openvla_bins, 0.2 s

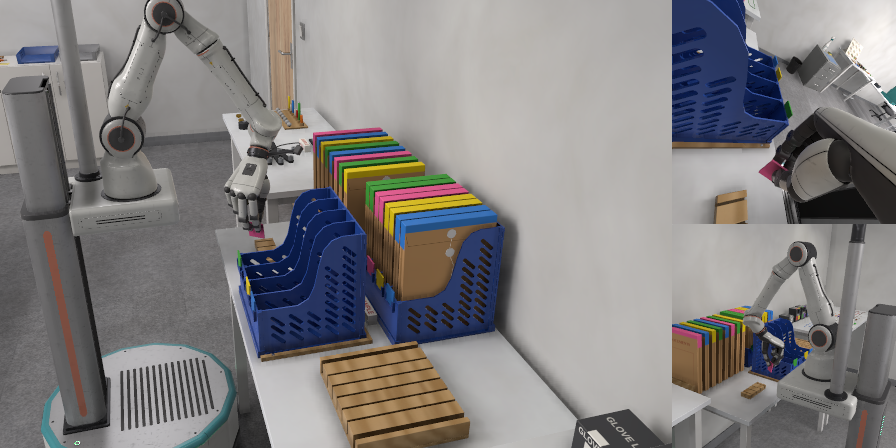R -236 1 1903, -1 89 45, -33 42 -84, 0, tips 21 56 176, 33 76 177, 8 76 178, -14 60 80, -31 60 72. Base. Camera 958, 0 -91 -42

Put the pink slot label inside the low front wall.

126 129 96 129 152 140 0 128 128 128 128 128 128 128 128 128 128 128 128 128 128 128 128 128 128
